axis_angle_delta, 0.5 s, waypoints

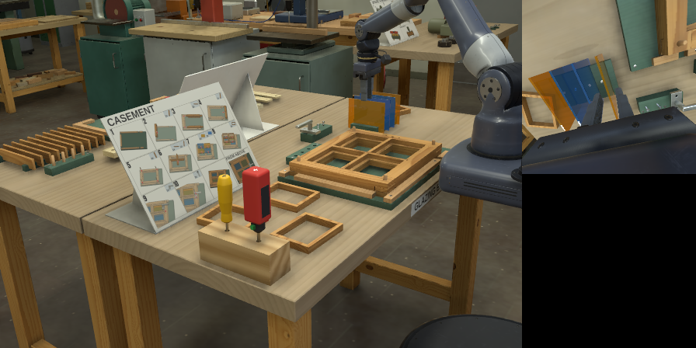R 567 -212 129, 0 0 -100, 0 100 0, 26. Base. Camera -342 1530 642, 58 -73 -38, -79 -61 -4

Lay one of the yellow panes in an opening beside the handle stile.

position: 0.0 -0.1 -1.7
base: 0.0 0.0 0.0
